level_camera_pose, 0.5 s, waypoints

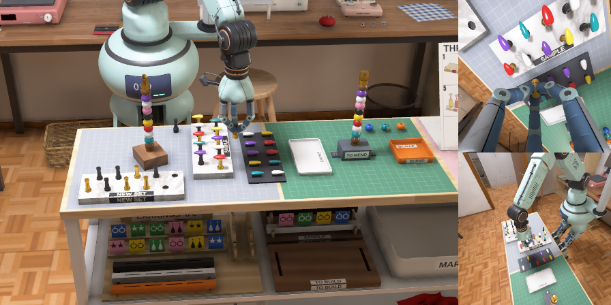R 26 845 1442, 0 100 1, 80 -1 59, 3, tips 0 -8 146, 10 6 146, -8 5 146. Base. Camera 965, 1 54 84, 100 -1 0
R506711611500600501580499559003t500500500i500500500m500500500 B500500500

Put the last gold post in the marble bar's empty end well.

R481711593500600501577500564003t500514492i482489488m518489488
